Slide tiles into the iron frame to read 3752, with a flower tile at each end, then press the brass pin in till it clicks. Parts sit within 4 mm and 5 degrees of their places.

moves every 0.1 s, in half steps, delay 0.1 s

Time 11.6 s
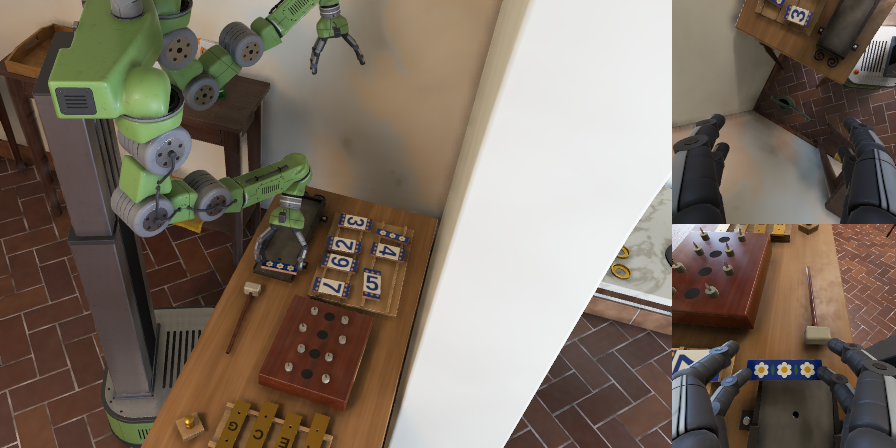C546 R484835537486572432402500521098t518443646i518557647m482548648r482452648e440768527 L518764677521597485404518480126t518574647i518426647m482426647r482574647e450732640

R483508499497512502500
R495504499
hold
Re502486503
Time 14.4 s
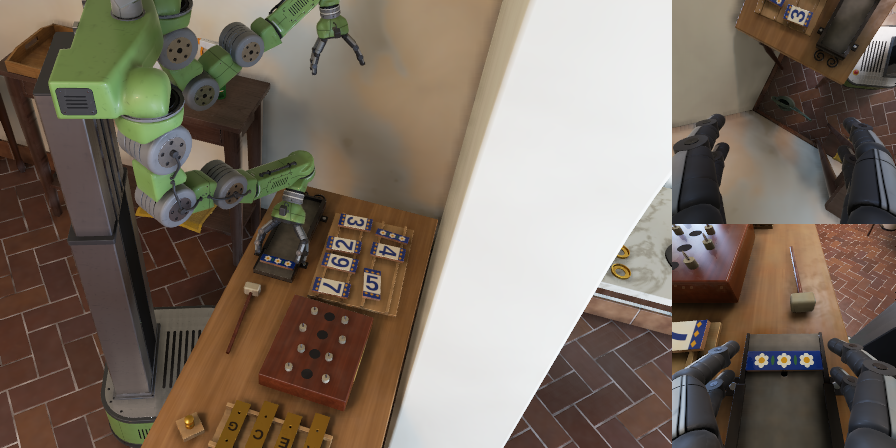C546 R484842551482571432403500526098t518443646i518557647m482563646r482431645e448770540 L519764677521597485404518480126t518574647i518426647m482426647r482574647e450732640

Rm500496500r500510502
Rr500506501
Rr500503500
hold
hold
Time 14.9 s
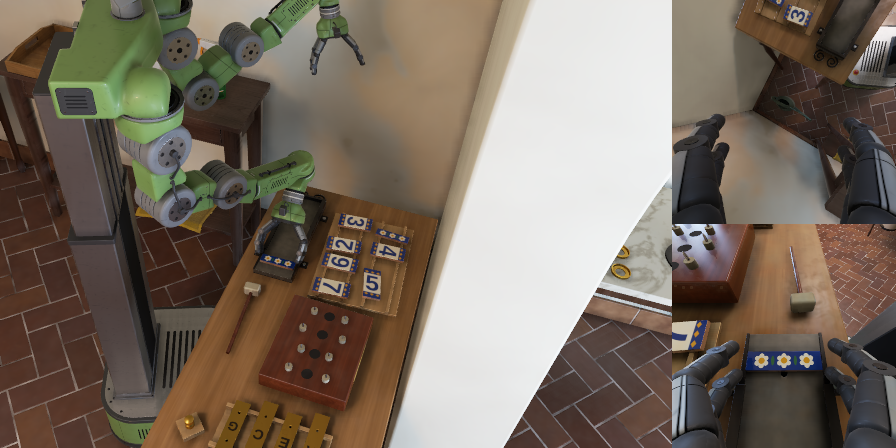C546 R484842551482571432403500526098t518443646i518557647m482557647r482442647e448770540 L518764677521597485404518480126t518574647i518426647m482426647r482574647e450732640

R502486499500498500500t500502500i500498500m500498500r500503500
R507472503500492500500t500507500i500492500m500492500r500508500
R521462515503476501500t500511500i500489500m500489500r500512500
R539460530504458500500t500510500i500489500m500489500r500512500
R557470545504444500500t500507500i500489500m500489500r500512500
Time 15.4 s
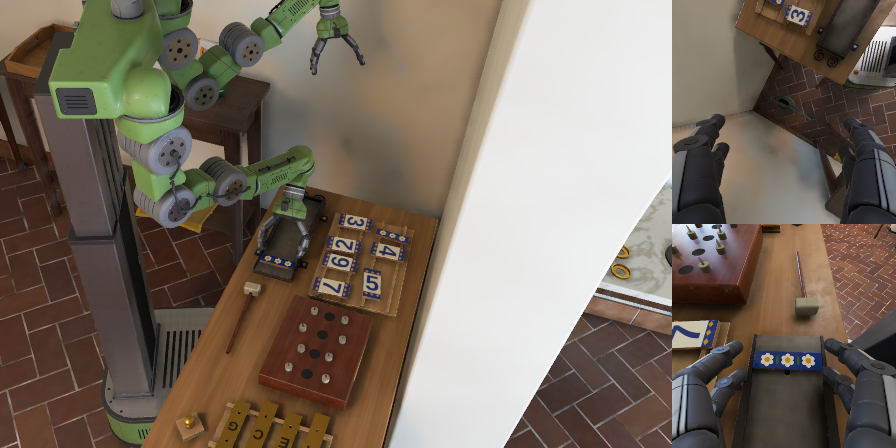C546 R487838552487571431402499518086t518449646i518551647m482551647r482449647e448767540 L518764677521597485404518480126t518574647i518426647m482426647r482574647e450732640

R569484552504438500500t500504500i500488500m500488500r500512500
R575496555505434501500t500504500i500488500m500488500r500512500
R579498558507432500500t500506500i500495500m500495500r500505500e501510513
R582500558507432500500t500509500i500495500m500495500r500504500e501506509
